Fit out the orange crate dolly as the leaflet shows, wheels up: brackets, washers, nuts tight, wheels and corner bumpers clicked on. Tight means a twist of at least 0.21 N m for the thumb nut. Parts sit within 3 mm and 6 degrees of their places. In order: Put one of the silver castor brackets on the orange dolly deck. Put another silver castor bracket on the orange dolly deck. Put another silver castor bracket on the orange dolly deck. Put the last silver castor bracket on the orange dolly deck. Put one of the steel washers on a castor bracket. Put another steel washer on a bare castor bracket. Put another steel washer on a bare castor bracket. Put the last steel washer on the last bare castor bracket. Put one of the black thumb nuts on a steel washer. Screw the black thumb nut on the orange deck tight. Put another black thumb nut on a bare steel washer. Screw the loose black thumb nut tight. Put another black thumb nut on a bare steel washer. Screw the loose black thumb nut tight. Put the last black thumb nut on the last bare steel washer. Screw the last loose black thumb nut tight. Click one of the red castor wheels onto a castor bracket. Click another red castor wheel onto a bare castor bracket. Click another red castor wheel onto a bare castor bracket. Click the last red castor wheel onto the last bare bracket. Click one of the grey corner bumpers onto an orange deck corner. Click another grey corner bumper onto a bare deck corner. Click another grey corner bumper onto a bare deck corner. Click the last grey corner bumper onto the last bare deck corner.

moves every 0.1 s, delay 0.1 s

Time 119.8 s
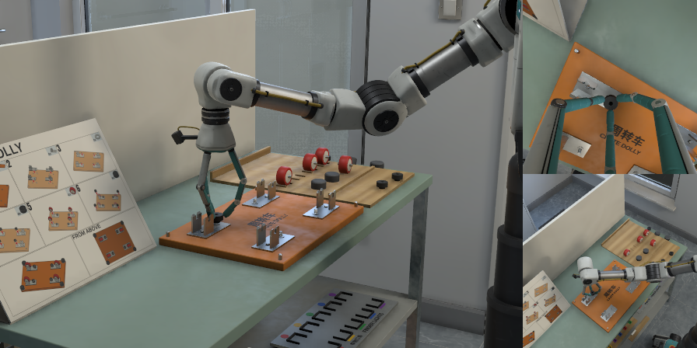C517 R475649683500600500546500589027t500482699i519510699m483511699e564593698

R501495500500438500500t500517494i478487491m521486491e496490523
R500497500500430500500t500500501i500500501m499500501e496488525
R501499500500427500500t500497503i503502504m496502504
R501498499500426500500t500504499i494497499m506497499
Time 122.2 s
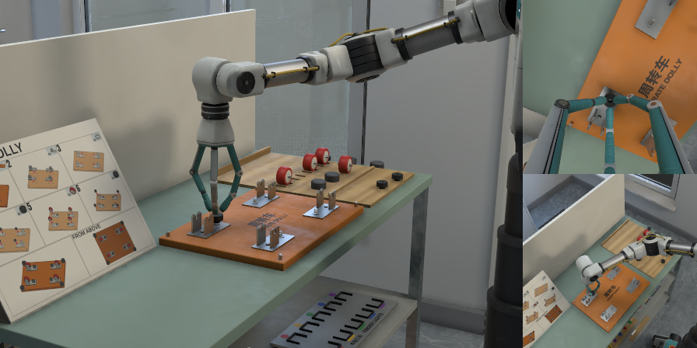C517 R475647683500600500591500459015t500486699i512507700m488507699e557570725

R501504499500448500500
R501508498500474500500
R501508499500512500500e500503497
R501505499500544500500e501506496
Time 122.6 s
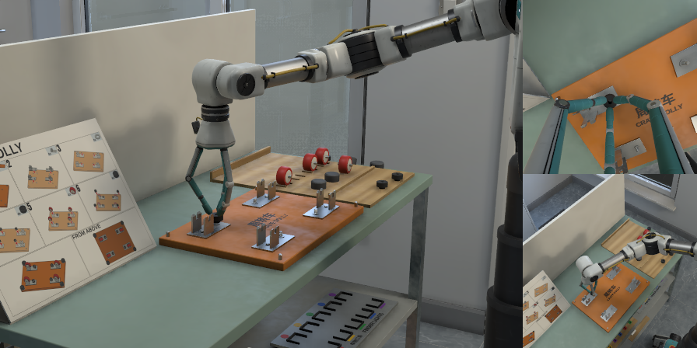C517 R475648683500600500600500509015t500486699i512507699m488507699e557568726

R501505499500566500500e502510495
R501504499500577500500
R501504499500580500500
R501504498500582500500i500502501m498499501
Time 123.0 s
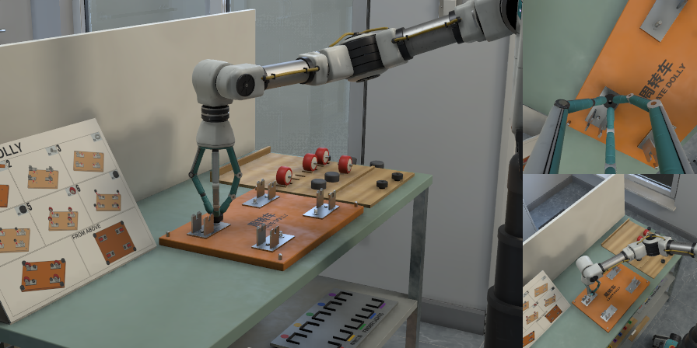C517 R475648683500600500584500445015t500486699i513506699m489508699e557569725

R501504498500582500500
R501504498500582500500
R501504499500582500500i499503501m497499501e503516490
R501504499500582499500i499504501e504514490
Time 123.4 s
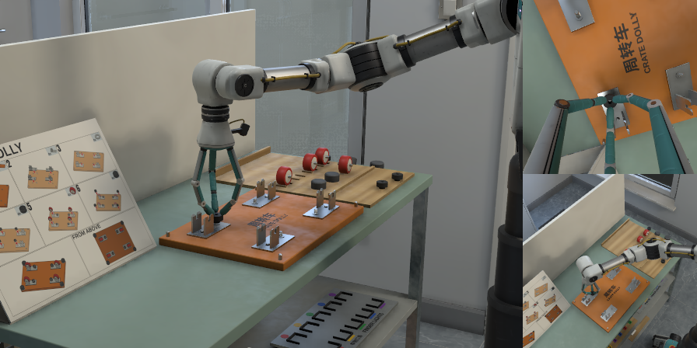C517 R475648683500600500511500401015t500486699i513505699m489507699e558574722

R501504499500582499500e504514489
R501504499500582499500i499505501m496500501e504516488
R502504499501582500500e505517487
R502504499501582500500m496501502e505517486
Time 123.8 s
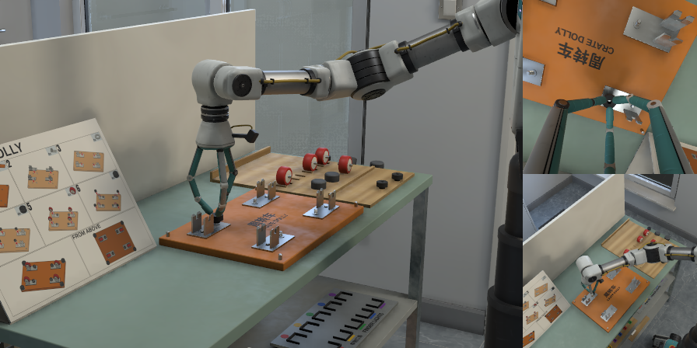C517 R475648683500600499430500428015t500485700i512506699m488506699e559579719

R502504499501582500500i501505502
R502504499500582499500
R502505499500582499500i502504502
R502505500500582499500i503503502
